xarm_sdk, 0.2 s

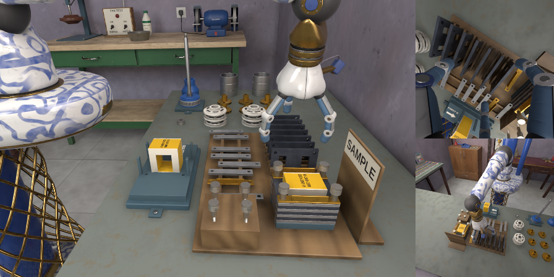R 670 -40 100, 0 21 -98, 0 -98 -21, 121, tips 0 -68 147, 59 34 147, -59 34 147. Base. Camera 541 -579 355, -9 88 -47, 100 8 -3
arm.set_servo_cartesian([669.8, -39.5, 100.3, -167.7, -0.1, 0.1])
arm.set_gripper_position(722)
arm.move_thumb(0.0, -68.3, 146.5)
arm.move_index(59.3, 34.2, 146.7)
arm.move_middle(-58.9, 34.4, 146.6)
base.move(0.0, 0.0, 0.0)

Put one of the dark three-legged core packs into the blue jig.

arm.set_servo_cartesian([673.4, -43.3, 82.3, -163.0, 0.3, 0.1])
arm.set_gripper_position(724)
arm.move_thumb(0.0, -68.4, 146.5)
arm.move_index(59.3, 35.0, 146.7)
arm.move_middle(-59.3, 35.0, 146.7)
base.move(0.0, -0.1, 0.0)
